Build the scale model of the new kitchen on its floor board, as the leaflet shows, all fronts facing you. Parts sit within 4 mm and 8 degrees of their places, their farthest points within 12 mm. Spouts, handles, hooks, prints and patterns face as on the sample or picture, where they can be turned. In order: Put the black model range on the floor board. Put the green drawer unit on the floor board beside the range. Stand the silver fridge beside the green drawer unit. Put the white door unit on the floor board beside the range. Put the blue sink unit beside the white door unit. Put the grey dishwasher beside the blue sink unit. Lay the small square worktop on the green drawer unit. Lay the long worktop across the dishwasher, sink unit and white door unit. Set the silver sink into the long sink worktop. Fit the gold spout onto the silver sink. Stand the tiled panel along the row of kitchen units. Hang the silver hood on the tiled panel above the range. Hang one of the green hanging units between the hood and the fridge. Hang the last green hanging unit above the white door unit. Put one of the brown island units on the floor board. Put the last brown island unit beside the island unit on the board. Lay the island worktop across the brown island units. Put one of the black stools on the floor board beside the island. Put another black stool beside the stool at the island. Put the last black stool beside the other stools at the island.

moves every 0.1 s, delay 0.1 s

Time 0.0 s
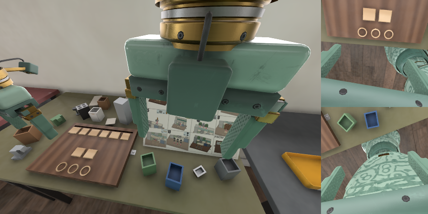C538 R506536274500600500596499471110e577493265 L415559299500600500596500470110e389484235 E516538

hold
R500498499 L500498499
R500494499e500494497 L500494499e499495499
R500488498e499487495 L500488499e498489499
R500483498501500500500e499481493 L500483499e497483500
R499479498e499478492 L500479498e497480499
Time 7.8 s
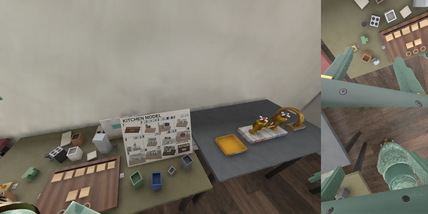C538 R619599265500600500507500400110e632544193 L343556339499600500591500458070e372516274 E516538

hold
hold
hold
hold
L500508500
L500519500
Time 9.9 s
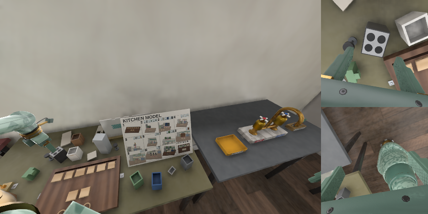C538 R619599265500600500507500400110e632544193 L343646339500600500591500458070e371557281 E516538

hold
hold
hold
hold
L502503502500500499500
L503508504501500499500
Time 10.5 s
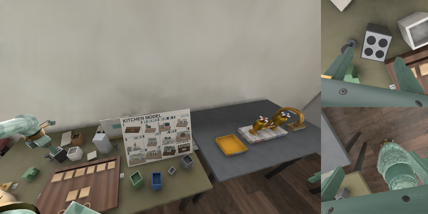C538 R619599265500600500507500400110e632544193 L343647339500600500591500458070e371558282 E516538

L502512504501500499500
L501514503
L501517501
L500517500
L500514500
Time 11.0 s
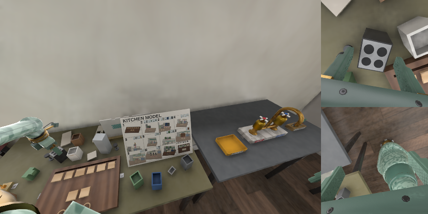C538 R619599265500600500507500400110e632544193 L344654340501600501591499458070e375566285 E516538

L500510500500500500474
L500505500
hold
hold
L500500500
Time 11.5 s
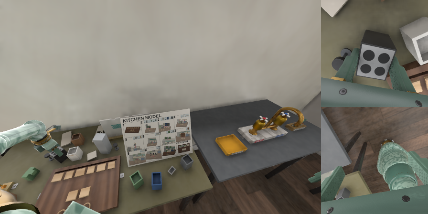C538 R619599265500600500507500400110e632544193 L344658341501600501591499458049e376568286 E516538

L500493499500499500494
L500484498500496500500
L502474489501487500500
L505469477501476500500
L509472465500466500500
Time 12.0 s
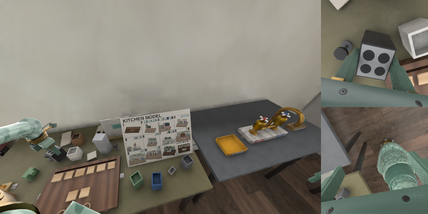C538 R619599265500600500507500400110e632544193 L345647334500600502598500483049e369555279 E516538

L513478458500459500500
L517484458500456500500
L520488460500454499500
L525491467500455499500
L530492473500454500500
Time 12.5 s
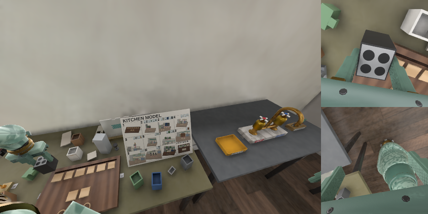C538 R619599265500600500507500400110e632544193 L354641315500600501585500552049e367529272 E516538

L536494483500454500500
L541497491500454499500
L544500500500455499500
L546503505501456499500e515493528
L545509509501459500500e514502529
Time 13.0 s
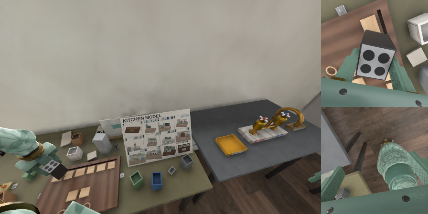C538 R619599265500600500507500400110e632544193 L375640311499600500519500598049e374519282 E516538

L541515510501464499500e512511528
L528518508501474499500e506517519
L514517504501484499500
L504510501500492500500
hold
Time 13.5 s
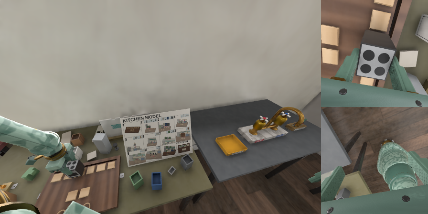C538 R619599265500600500507500400110e632544193 L388648314500600500478500598049e377525290 E516538

hold
hold
E509505
E532517
E561533
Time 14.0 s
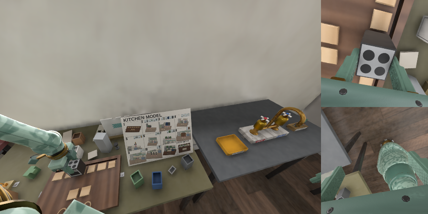C539 R621598261500600500504500400110e630544188 L391648318500600500482500598049e379525295 E518539

E581544
E582545
E559532
hold
hold
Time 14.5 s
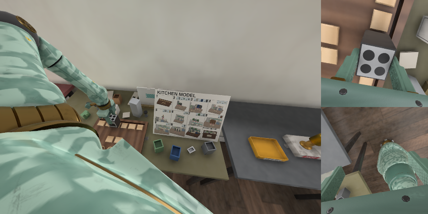C550 R624595219500600500469500405110e609540148 L428644351500600500516500599049e409521333 E539550

hold
hold
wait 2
L501500500500500499500
L503501500
L503501500500500499500
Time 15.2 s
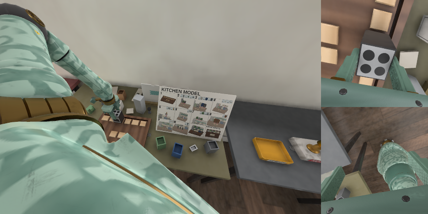C550 R624595217500600500468500405110e607540146 L430644352501600500518500598049e410522335 E539550

L502501500500500499500
hold
L500501500
L500503500
L500505500
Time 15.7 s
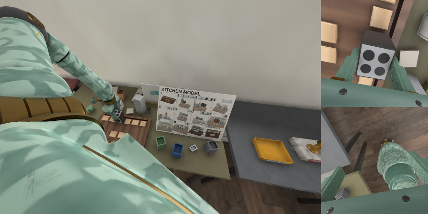C550 R624595217500600500468500405110e607540146 L430645353501600500518500598049e409523335 E539550

L500506500
L500505499
L500503500
hold
hold
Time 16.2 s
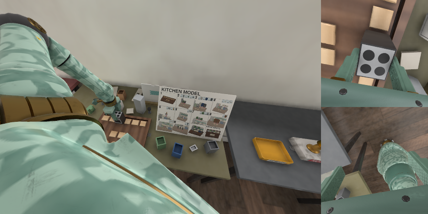C550 R624595217500600500468500405110e607540146 L431647353501600500518500598049e408526335 E539550

hold
L500500500
hold
hold
hold
L500499500
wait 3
L500500500500500500510
L500500500500500500508
hold
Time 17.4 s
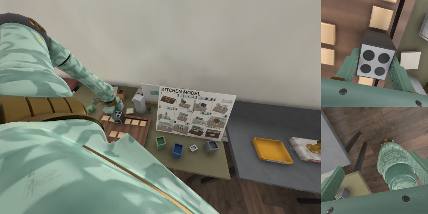C550 R624595217500600500468500405110e607540146 L431647353501600500518500598059e408526334 E539550

hold
hold
L500500499
L500498499
L500490499
L500480500
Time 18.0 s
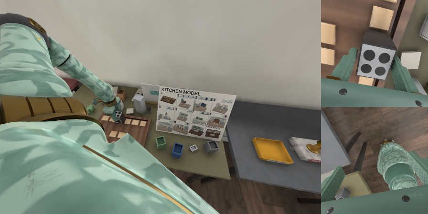C550 R624595217500600500468500405110e607540146 L431645352501600500518500598057e409523335 E539550

L501476500
L500479500
L499488500
L499496500
hold
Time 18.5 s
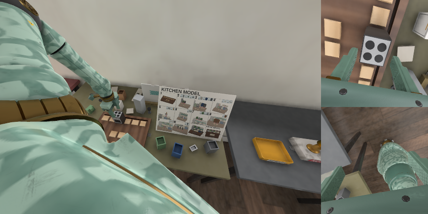C550 R624595217500600500468500405110e607540146 L430637353501600500518500598057e411515334 E539550

hold
hold
Le487506493
Le477511487
L500500499e475514485
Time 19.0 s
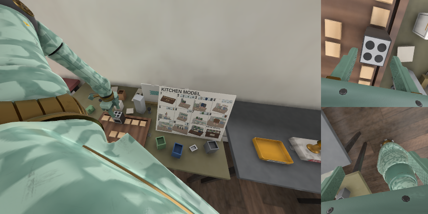C550 R624595217500600500468500405110e607540146 L430637353501600500518500598057e406517331 E539550

Le477514485
Le481514487
L500500500e485513489
Le487512490
Le488512490
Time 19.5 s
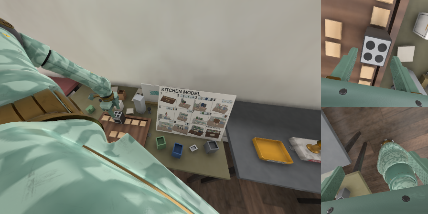C550 R624595217500600500468500405110e607540146 L431637353502600500518500598057e397524325 E539550

Le490511491
L500500499e491510492
Le492509493
L500500500e493509493
Le494509494
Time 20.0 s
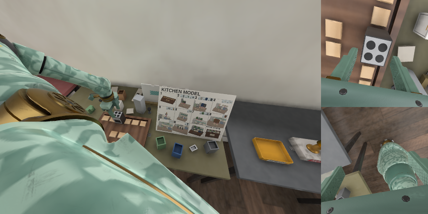C550 R624594217500600500468500405110e607540146 L431637353502600500518500598057e392529320 E539550

Le494507494
Le495506495
L500501499e495510494
Le495509494
Le495508494
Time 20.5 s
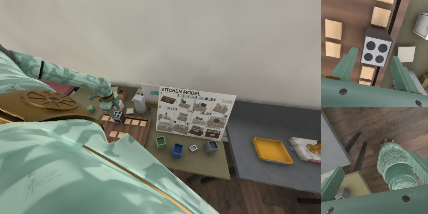C550 R624594217500600500468500405110e607540146 L431637352501600500519500598057e389533317 E539550

Le495508494
Le495509494
Le495509494
Le495509494
Le495510494
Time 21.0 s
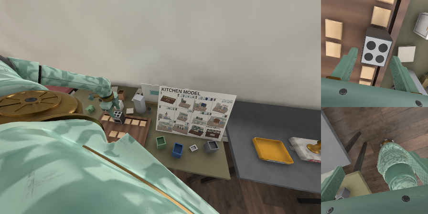C550 R624594217500600500468500405110e607540146 L431637353501600500519499598057e387538314 E539550

Re500500500 Le496511492
Re500498500 L500500499e496513492
Le496513491
Le496514490
L500500500499500500500
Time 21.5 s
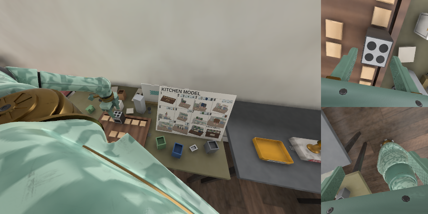C550 R624595217500600500468500405110e607540146 L431637353501600500519499598057e384545310 E539550

hold
hold
hold
hold
L500496500
L500492500
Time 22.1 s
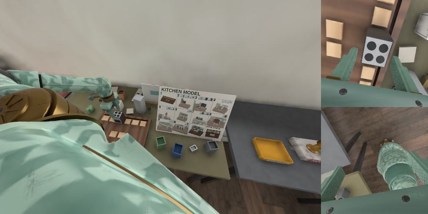C550 R624595217500600500468500405110e607540146 L430637353501600500519500598057e384546309 E539550

L500491500
L500491500e498495498
hold
hold
hold
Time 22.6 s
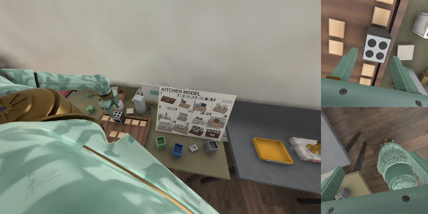C550 R624595217500600500468500405110e607540146 L430634353501600500519500598057e384544308 E539550

hold
B497498500
B489493500
B479487499
B473484499
B473484499
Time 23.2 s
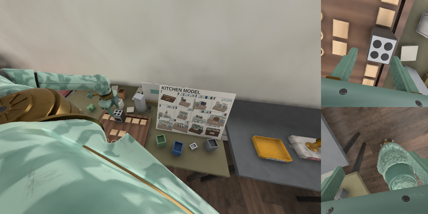C550 R624595217500600500468500405110e607540144 L430634352501600499519500598057e383544306 E539550

B479487499
B489493499
hold
hold
L500500501
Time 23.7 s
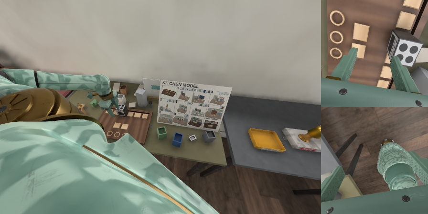C550 R624595217500600500468500405110e607540146 L430634353501600500519500598057e384544308 E539550

hold
hold
hold
hold
L507500499500506500500
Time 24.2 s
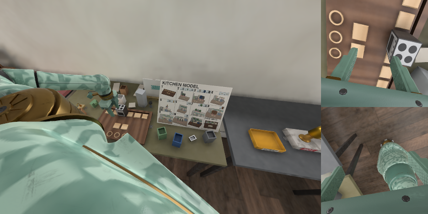C550 R624595217500600500468500405110e607540146 L431634353501600500519500598057e384544308 E539550

L516501497500513500500e506494513
L526502495500524500500
L533502495500535500500
L535502495500542500500
L533502495500545500512
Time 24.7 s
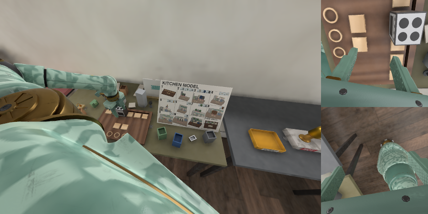C550 R624595217500600500468500405110e607540146 L444635350501600500564500577057e390543319 E539550

L531502495499545500500
L530502495499545500500
L528503495500545500500
L527503495500545500500
L527502495499545500500
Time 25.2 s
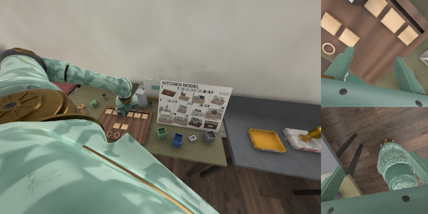C550 R624595217500600500468500405110e607540146 L458636347500600499599500513069e401543330 E539550

L527502496500545499500
L527502496500545499500
L527503495500545500500
L527503496500545500500e526501517
L528504495499545500500
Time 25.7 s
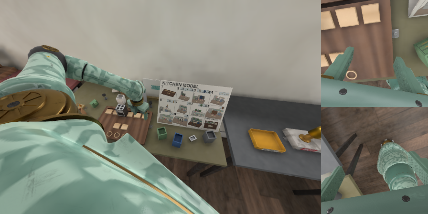C550 R624595217500600500468500405110e607540146 L473638344500600500575500434069e413545339 E539550

L530504495499545500500
L532505494500546500500
L534506495500544499500
L533508494500539499500
L526510495500529500500
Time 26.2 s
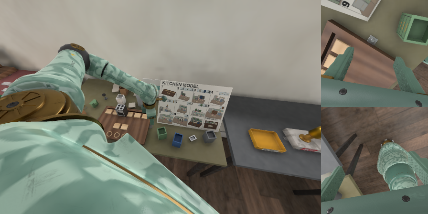C550 R624594217500600500468500405110e607540146 L489640341500600500504500400069e430548346 E539550

L517510497500519500500
L508506498
L502501499500502499500
hold
L499499500500500500500
